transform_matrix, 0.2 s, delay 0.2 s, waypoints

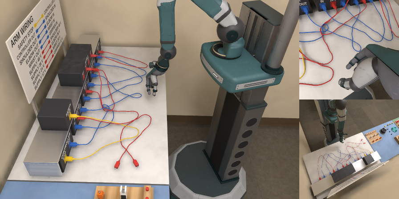R 376 -87 929, 16 50 -85, 26 -85 -45, 17, tips 15 24 124, 16 70 126, 6 44 74. Base. Camera 696 918 1814, -22 -72 -66, -96 28 1
matrix: 0.951 0.262 0.163 0.376 0.149 -0.854 0.499 -0.087 0.270 -0.450 -0.851 0.929; gripper: 0.017; thumb: 0.015 0.024 0.124; index: 0.016 0.070 0.126; middle: 0.006 0.044 0.074
base: 0.000 0.000 0.000

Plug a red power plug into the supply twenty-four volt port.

matrix: 0.777 0.623 -0.086 0.389 0.587 -0.669 0.456 -0.008 0.227 -0.405 -0.886 0.909; gripper: 0.018; index: 0.015 0.069 0.126; middle: 0.006 0.044 0.073
base: 0.000 0.000 0.001
